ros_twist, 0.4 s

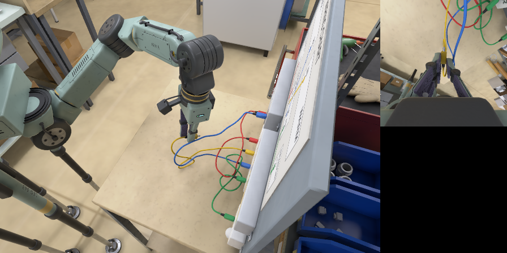R 641 -188 184, -13 -1 -99, 8 -100 0, 11. Base. Camera 569 -545 716, 12 58 -81, 96 -26 -4

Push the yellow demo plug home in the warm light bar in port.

twist: {linear: {x: 0.089, y: -0.052, z: 0.093}, angular: {x: -0.03, y: -0.52, z: -0.85}}
gripper: {position: 0.000}
cmd_vel: {linear: {x: 0.000, y: 0.000}, angular: {z: 0.000}}
